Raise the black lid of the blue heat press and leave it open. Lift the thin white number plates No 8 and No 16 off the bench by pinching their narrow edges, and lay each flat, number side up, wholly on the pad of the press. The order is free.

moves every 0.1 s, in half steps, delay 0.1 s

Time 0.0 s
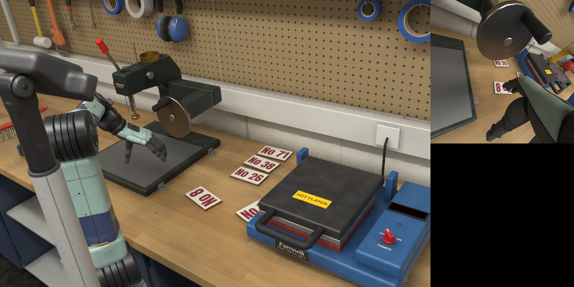C528 R423671559499600504599501511096t515488623i521606624m504606625r487607622l472604602e412597459

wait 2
R502502499
R503502497499498503500
R507504495498498505500
R508506493494496507500
R511508489493494509500
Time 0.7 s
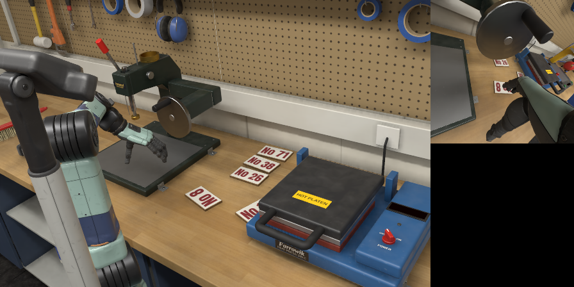C528 R424672558497600504599503512096t515488623i521606624m504606625r487607622l472604602e412597458

R512508487494492511500
R513508484493490514500
R515508483493490514500
R516510481491488516500
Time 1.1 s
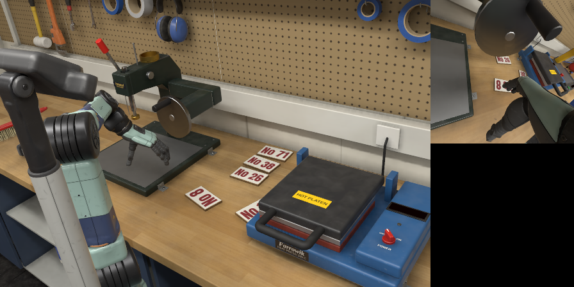C528 R426673556490599499598511517096t515488623i521606624m504606625r487607622l472604602e413597456

R518510480494486517500e502500478
R519508477495484519500e498502473
R519506477497484519500e495502472
R520506475497482519500e493502471
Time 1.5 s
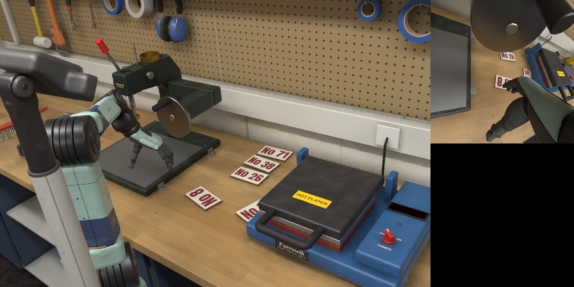C528 R428674553481598495595520523096t515488623i521606624m504606625r487607622l472604602e413597453

R518504475499480520500e492502469
R518502475501478519500e487504468
R519500477505478517500e483504468
R519498477506478515500e478504468
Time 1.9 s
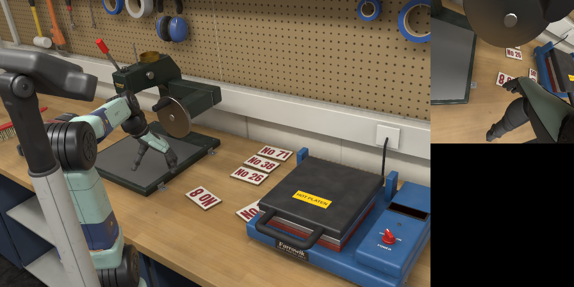C528 R431675548471595491589530534096t515488623i521606624m504606625r487607622l472604602e412597448

R521496477508478514500e473504470
R522494478511478511500e467506470
R522494480512478508500e462506474
R523492482513478506500e458508476
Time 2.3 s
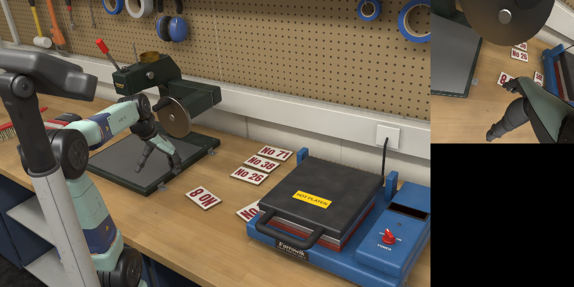C528 R434674545465593492582535546096t515488623i521606624m504606625r487607622l472604602e408598443

R524492484514480503500e454508482
R526494485515480500500e449508486
R529494486516482496500e447510491
R532494487517482493500e444510495
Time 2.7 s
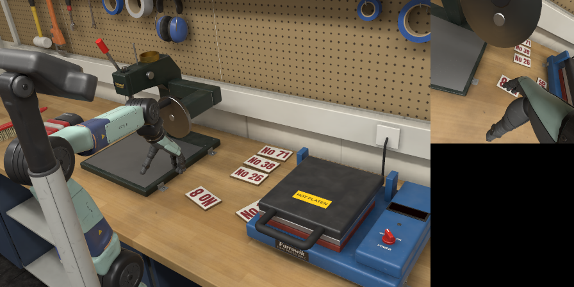C528 R438673542464593495575532558096t515488623i521606624m504606625r487607622l472604602e401599440

R532496487516484491500e444510501
R534496488514486488500e442510506
R535498490514486486500e444510512
R537498490513488484500e445512518
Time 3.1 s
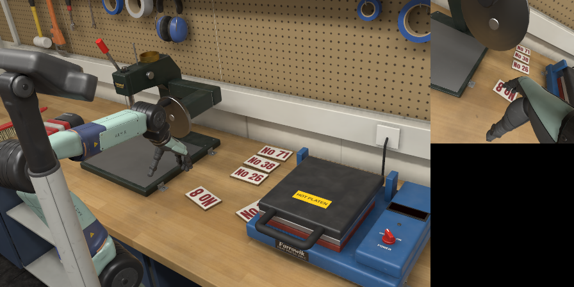C528 R443673540469595500571523567096t515488623i521606624m504606625r487607622l472604602e392601440

R537500491510490483500e449510523
R539502489508492482500e450512526
R539504491508492482500e454510529
R539504489506494483500e456510531
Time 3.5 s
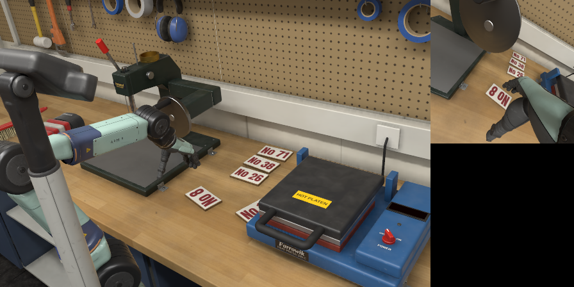C528 R450673539479598504568512572096t515488623i521606624m504606625r487607622l472604602e383602443

R539506489506494483500e461510533
R537506490504496483500e465510531
R535506490502498484500e470510532
R532506489500498485500e473508530
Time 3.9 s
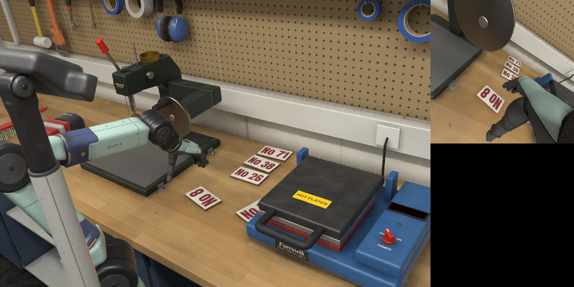C528 R456674537488599507566503575096t515488623i521606624m504606625r487607622l472604602e377604448

R529506491501498487500e477508529
R527504491499498487500e480506525
R523504493500500489500e485506521
R517504493499500492500e488504518
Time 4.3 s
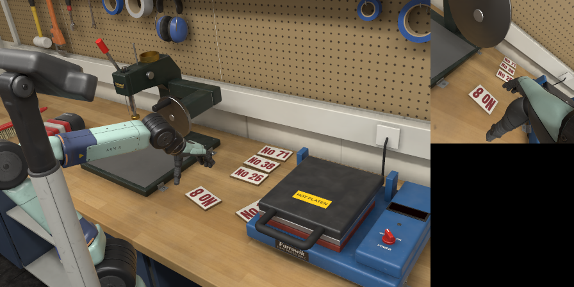C528 R461674536496600507566498576096t515488623i521606624m504606625r487607622l472604602e373605453

R513504495e490504513
R509502496500500496500
hold
hold
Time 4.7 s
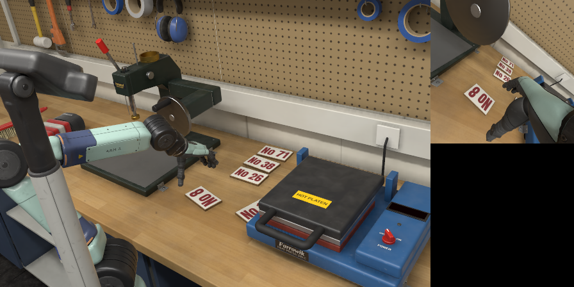C528 R464675535499600506565496575096t515488623i521606624m504606625r487607622l472604602e371606455

hold
hold
R511496478505500496500t500510501i500490501m500489500r500489500l500492504
R523492454510500492500t500512501i500488501m500488500r500488500l500491505
R539488420516500485500t500513501i500487501m500488500r500489500
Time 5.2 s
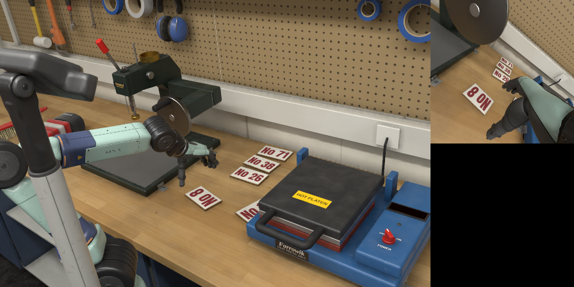C528 R465675533500600508565494575092t515493624i521600626m504601625r488601622l472600604e371606455

R551484397520500481500t500511500i500490500m500489500r500489500l501493503e472518462
R562480380523500478500t500510501i500495501m500497500r500493500l501494502e475518458
R566480374524500475500t500504500i500498500m500496500r500497500l500498501e483514457
R566480370526500474500t500510500i500496500m500497500r500498500l500497501e494510457
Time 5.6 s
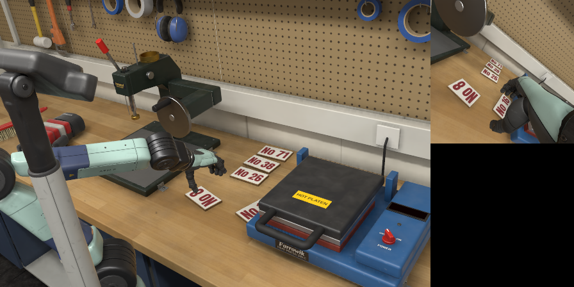C528 R473672518511598519564478574067t515507625i521588626m504590625r488589622l473591608e367608449

R566482370526502474500t501523497i500488499m500493499e504504462
R568482369526502474500t500502500i500500499m500498500e515498468
R568482369526502474500t500491500i500503500e529490475
R568482369524500475500i500506500e543480485
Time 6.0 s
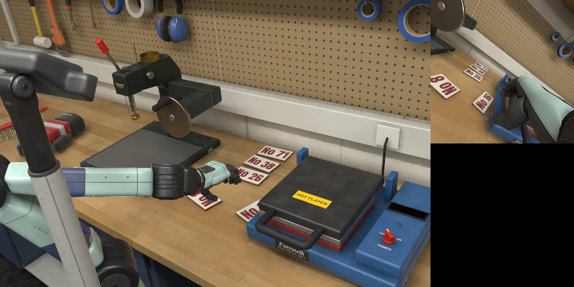C528 R484668497524591534560458569050t515519624i521583625m504585625r488587622l473589609e367609443

R568482369524500473500t500492500e559472496
R570482368524502473500e579464509
R568484369526502474500
R565484377524502475500
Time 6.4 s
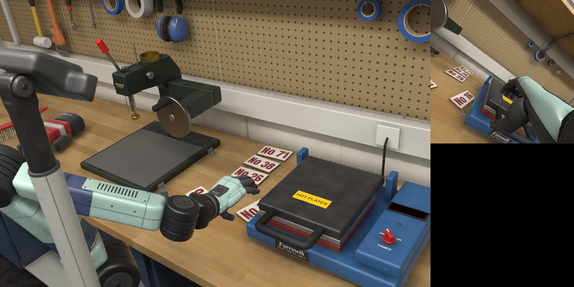C528 R496665476537581547552441561065t515507625i521587625m504586625r488587622l473589609e375606441

R557486391522502478500
R546488410516502481500
R535492432512502487500
R520494459
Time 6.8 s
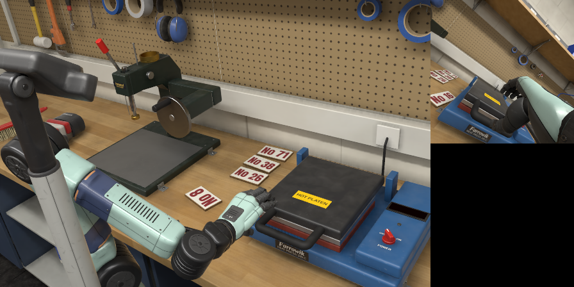C528 R505662460546569556545428553065t515507625i521587625m504586625r488587622l473589609e396598448

R511498480503500497500
hold
hold
hold
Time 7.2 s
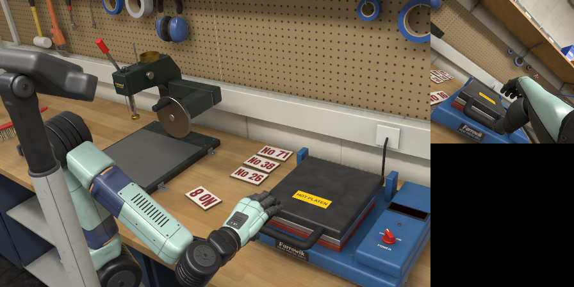C528 R507661456548567557543426551065t515507625i521587625m504586625r488587622l473589609e407597454

hold
R507514506t500504500i500495500m500495500r500495500l500495500
R514532514
R524554523t500504500i500495500m500495500r500495500l500496500
R532570530t500504500i500495500m500495500r500495500l500496500
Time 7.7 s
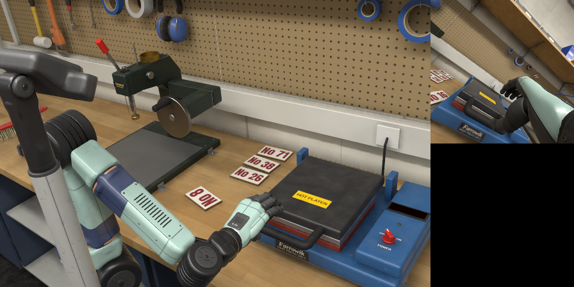C528 R508663457548567557543426551059t515510625i521583625m504583625r488584622l473585609e411597457

R538578536t500504500i500495500m500495500r500495500l500495500
R542580541t500504500i500495500m500495500r500495500
R541574542t500504500i500495500m500495500r500495500l500496500
R538564541t500504500i500495500m500495500r500495500l500495500
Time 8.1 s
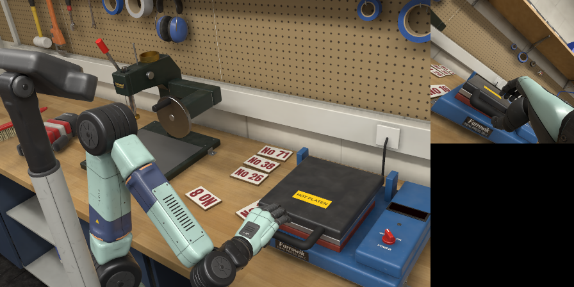C528 R514675462548567557543426551049t515514625i521577625m504577625r488578622l473580609e431599469

R531548533t500504500i500495500m500495500r500495500
R523534525t500505500i500495500m500495500r500495500l500495500
R513520516t500505500i500495500m500495500r500495500l500495500
Rt500505500i500495500m500495500r500495500l500495500
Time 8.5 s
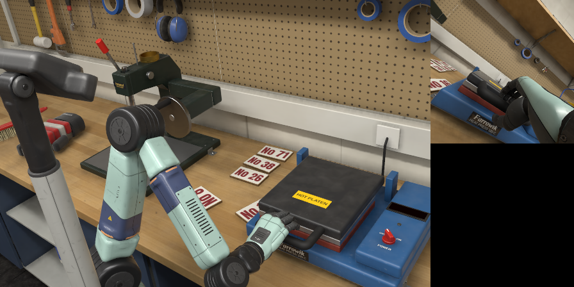C528 R519684468548567557543426551038t515519625i521571625m504571625r488572622l473575609e443603474

Rt500505500i500495500m500495500r500495500l500495500
Rt499505500i500495500m500495500r500495500l500495500
Rt499506500i500495500m500495500r500495500l500495500
Rt500506500i500494500m500495500r500495500l500495500
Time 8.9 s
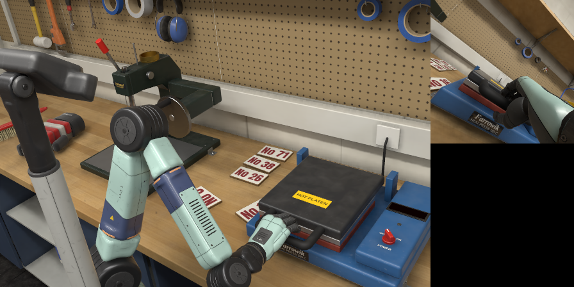C528 R520685469548567557543426551026t515524625i521565626m504565625r488566622l472568609e445604475

Rt500506500i500494500m500495500r500494500l500495500
Rt500506500i500494500m500495500r500494500l500495500
Rt500506500i500494500m500495500r500494500l500495500
Rt500506500i500494500m500494500r500494500l500495500
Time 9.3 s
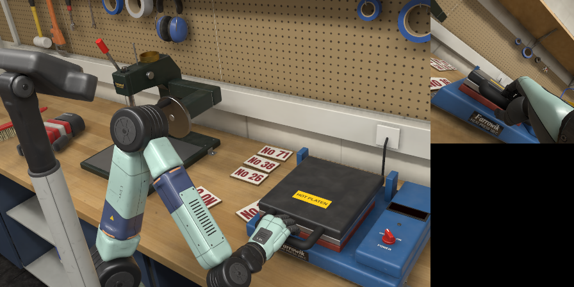C528 R520685469548567557543426551012t515532625i521558626m504559626r488559622l472562609e445604475

Rt500501500i500494500m500494500r500494500l500495500
Rt500503499i500497499m500499499r500494500l500493500
R500490500t501515495i500493497m500498498l500494500
R501472502502500499500t503529488i499486493m500495497
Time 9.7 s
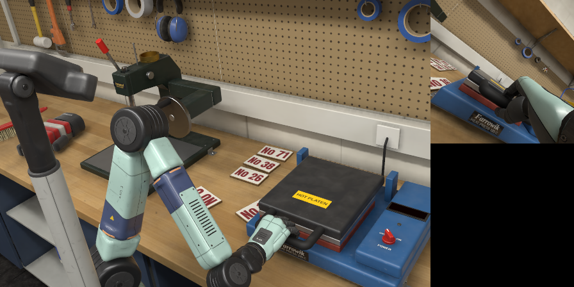C528 R520685469548567557543426551004t515533625i521553626m504552625r488551622l472555609e445604475

R503446501t506541478i498481489m500491495l501497499
R503414503503500497500i498483490l502497499
R508388510502500495500t505536481m501497498
R514372518505500496500t505532483l502495498
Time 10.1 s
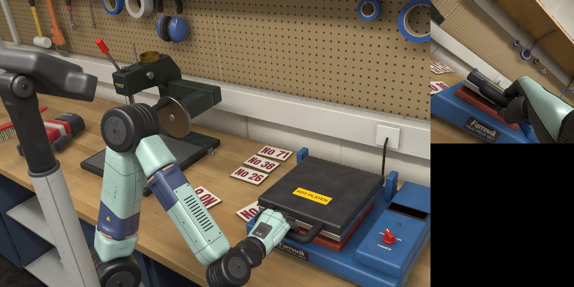C528 R520677469548566558542425550000t515541622i521548624m504546621r488549622l472553610e433600471

R520362524505500496500m501498499r500499500
R527360530506500498500
R532360537505502496500
R536358542505502496500t506531484
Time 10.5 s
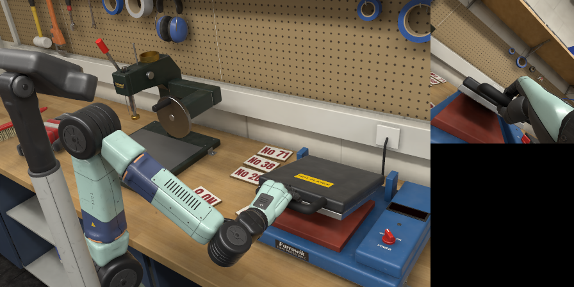C528 R523659473549563560540423549000t514541622i521548624m505547622r488549622l472552609e418597463

R541362548t506533482l501498500
R546368555506504498500
R550374560l501497499
R554382565505504496500t505532483i498483491l502495498
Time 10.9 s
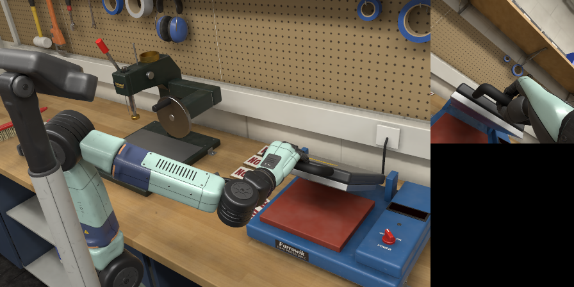C528 R530637481550561561539421548000t514542622i521549624m505548622r488548622l472554610e409597454

R561388570
R565394575503502497500i498483491
R567400581503502497500
R571408586
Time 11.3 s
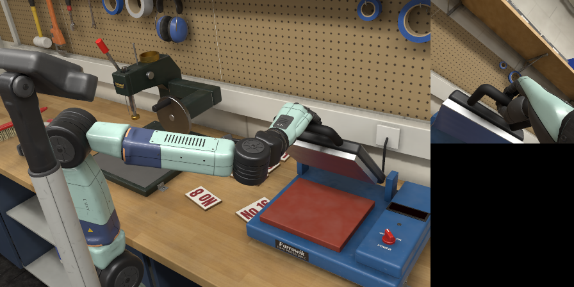C528 R540620492551559562537420546000t515542622i522548624m505548622r488548622l472554610e413597458

R574416589504504499500
R579424593504504499500
R581432595
R583440598503502497500
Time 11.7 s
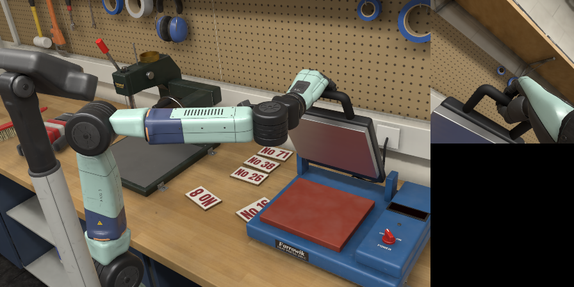C528 R552607507551558563537419545000t514542622i521548624m505547622r488548622l472554610e423598470

R585450599l502495498
R587458603
R587468603502504499500
R586478601502504499500l502496499
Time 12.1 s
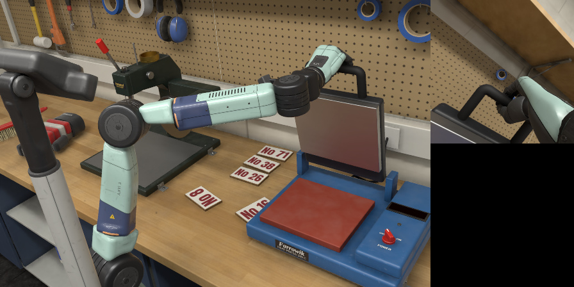C528 R568599526552557564536418544000t515542622i521548624m505547622r488548622l473553609e441605485

R579486595
R570492584l501496499
R555496568
R542498552
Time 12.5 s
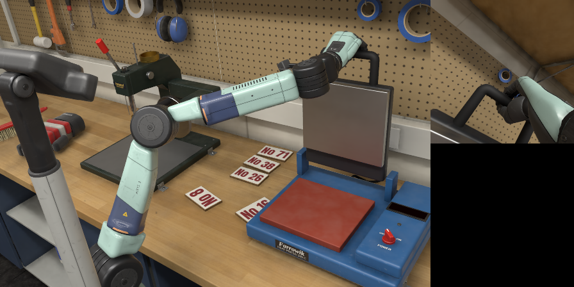C528 R581598541553556564536417543000t515542622i521548624m505547622r488548622l473553610e455614492

R529498534t506532482i498484491
hold
R505494507
R500494500
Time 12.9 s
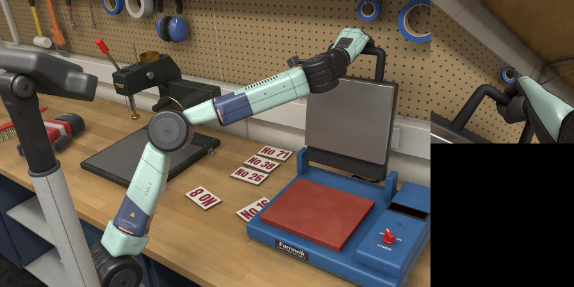C528 R585598547553556564535417543000t515542622i521548624m505547622r488548622l473553610e459617493

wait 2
R499500498t504525488i499488494l500497499
Rt501509497i500496498m500499500l500499500
R497498497t500499500i500501500m500501500r500501500l500501500
R496498495t500497500i500503500m500503500r500504500l500503500
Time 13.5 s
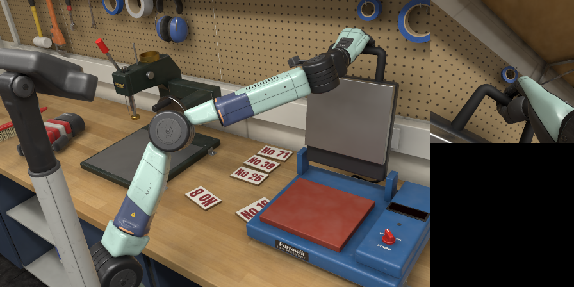C528 R586599547553555564535417543000t514541622i520549624m505547622r488548622l473554610e459617493

R496498495t500496500i500505500m500506500r500506500l500505500
R495498493t500482501i500517501m500521503r500524500l500522499
R488492486t501465500i500529501m500532503r500530501l500530499
R479482474t501458500i500539501m500535503r500534500l498534497
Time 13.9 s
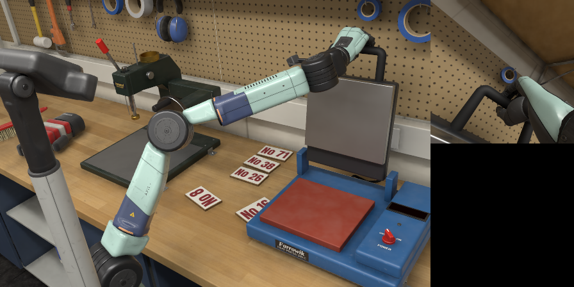C528 R585598547553556564536417543007t514534623i521556624m505555623r488557622l473562610e459617493

R466466458t500466499i500535500m499534501r500531499l499527494e467476487
R455454447t500484500i500522500m499524500r500524499l500516494e458470482
R454452445t500495500r500515499l501508496
R461458451500500500500i500505499
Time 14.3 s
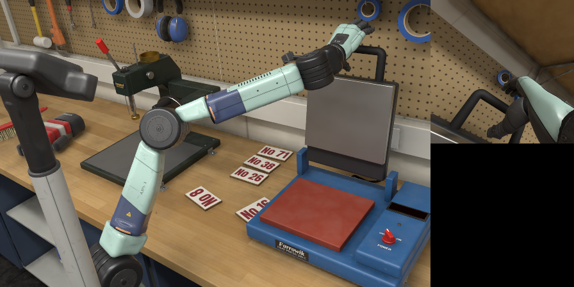C528 R580593541553556563536417543093t515491623i521599626m504598626r487598622l472598606e454613491

R474474467m500502500
Rt500499500
hold
R497498499
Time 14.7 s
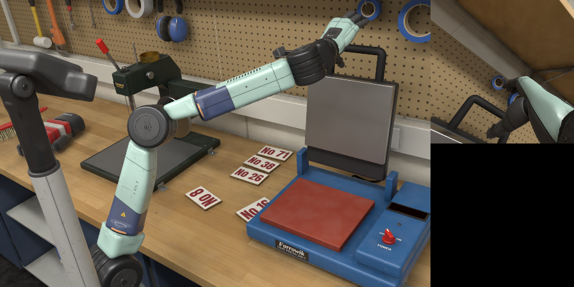C528 R575588535553556563536417543096t515491624i521604625m504603625r487604622l472602603e449610488

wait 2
Rm500499500
Ri498500500m500485499r500492501l500499501
Rt500499500i496501500m500456485r500463495l502480506
Rt500498499i495502499m501445462r501443473l505449497
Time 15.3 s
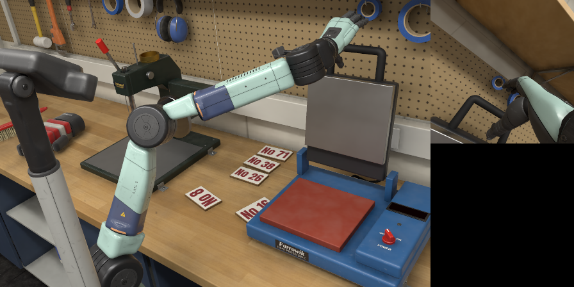C528 R575588535553556563536417543096t515490624i521604625m504600625r487603622l472602603e449610488

Rm502460455r503448449l507439470
Rm502483468r500472454l505459452
Rm501496488r501492475l501487460
Rm500498493r501499494l500500484
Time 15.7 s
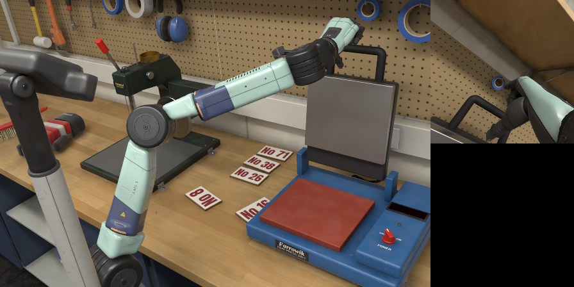C528 R575588535553556563536417543071t515489623i516604624m506545581r489540577l479538579e449610488

Rm500499495r501500498l500501496
Rr500501495l501500498
Rr500501496
Rr500500498
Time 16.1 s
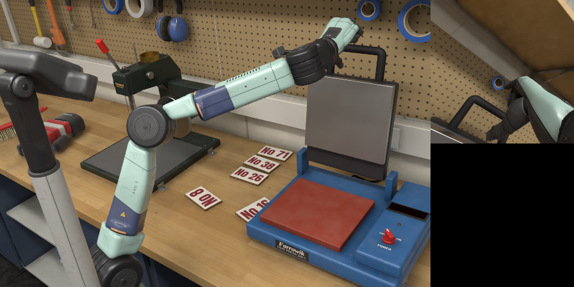C528 R575588535553556563536417543071t515488623i516604624m506543575r490540569l479539561e449610488

Rr500500499
R496504500t500508502i499495501
R476516494496502500500
R452532489489502500500i500495500
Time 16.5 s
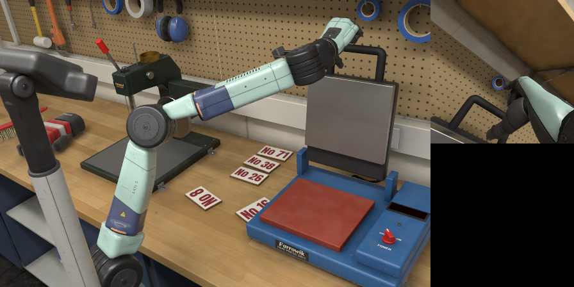C528 R575588535553556563536417543065t515491624i515600626m506543574r490540566l479539560e449610488

R425550480484506502500t500505501m500500499r500500499l500500499
R406566475479506502500t500501500i500506499m500501500l500501500
R391576475477508503500t500501500i500505499
R385584477475508502500t500505501i499500500m500500499r500501499l500500499
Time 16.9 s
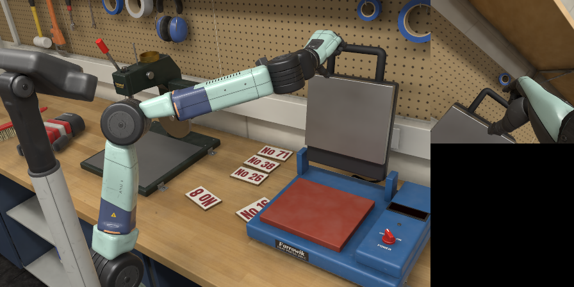C528 R563596531555561557538421549058t515497625i515596627m506544574r490540566l479539559e436604485

R383588482473508502500t500510501i500493501m500500497r500500497l500500497
R383590489469508504500t500510501i500491501r500500497
R386592496470508506500t500495499i500506499m500499500r500500499l501500500
R389590504469508504500i500508498m500500503r500500502l500500502
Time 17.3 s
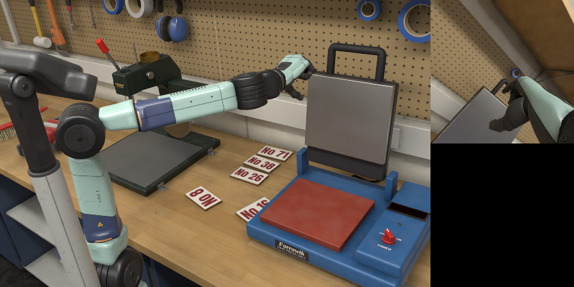C528 R544611528557570544542430558046t515506626i515590627m506544571r490540563l479539557e415597466

R392586509468508502500
R392582515468508500500t500496499r500500502l500500502
R396582520466510501500
R398584526466510501500e439508492
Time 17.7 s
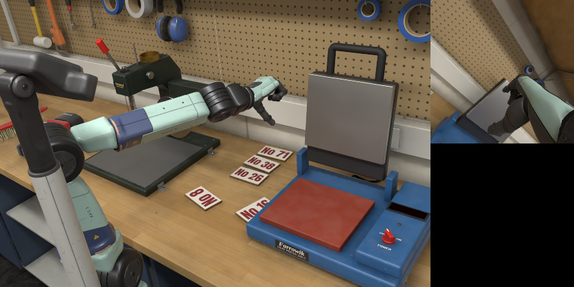C528 R526626529557577529546441566058t515496624i515594627m506544574r490540566l479539559e407598444

R398588530464510502500e440506507
R395590534464510502500e442506512
R393592534464512502500e444506522
R395596534465512503500e451506524
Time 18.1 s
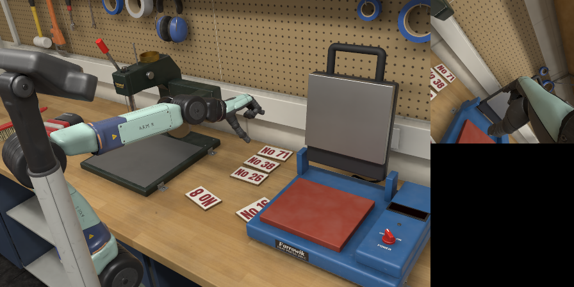C528 R509640533557581510550455574059t515496624i515594627m506544574r490540566l479539560e396599443

R396600535465512503500
R400602536465510503500
R404606539467510503500
R410612538468510502500
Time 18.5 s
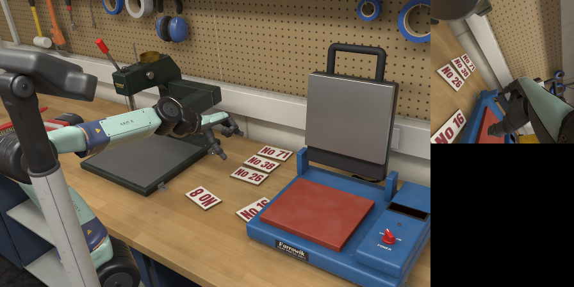C528 R492656538556582490556471578059t515496624i515594627m506544574r490540566l479539560e390600448

R417618540471510503500
R424620541471510503500
R431622543473508502500
R436624545475508502500
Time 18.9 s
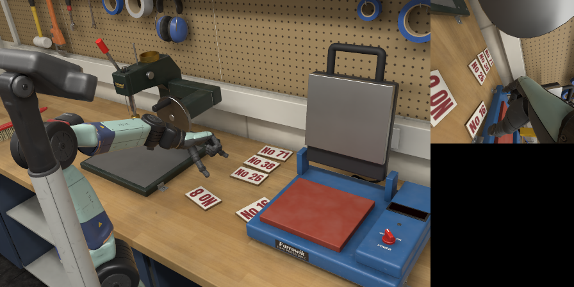C528 R479676544554580472561486578059t515496624i515594627m506544574r490540566l479539560e399598453

R444618544478506500500
R452612541481506501500
R462592535486506502500e634538602
R472572526487504501500
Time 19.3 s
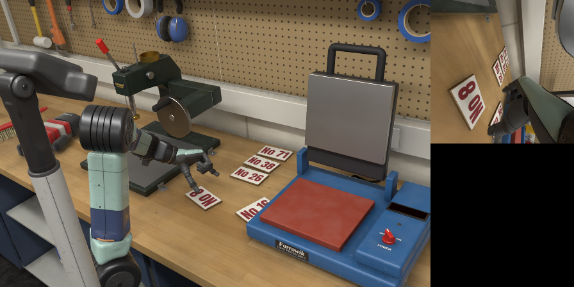C528 R470695550552576461564496577059t515496624i515594627m506544574r490540566l479539560e429599467

R483546516
hold
R496510501498500501500
R500502500
